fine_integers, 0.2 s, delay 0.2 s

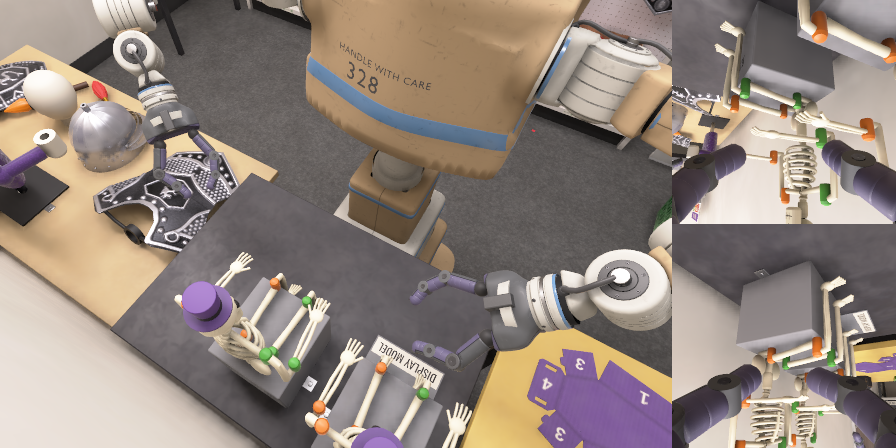R 381 -240 251, 41 65 -64, -85 53 0, 28, tips 0 -22 146, 0 22 146. L 416 209 305, 34 -67 -66, 87 48 -5, 48, tips 0 32 146, 0 -32 146. Base. Camera 610 195 832, -43 -27 -86, -52 85 0
38086,-23974,25091,-11229,20333,5272,2788,0,-2249,14569,0,2199,14639,41603,20861,30517,11794,20500,-5938,4766,0,3228,14585,0,-3197,14635,0,0,0

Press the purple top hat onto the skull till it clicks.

38060,-23928,25096,-11222,20336,5271,2820,0,-2258,14567,0,2225,14644,37913,24095,25337,11267,20291,-5364,4785,0,3208,14634,0,-3153,14660,-3,1,0
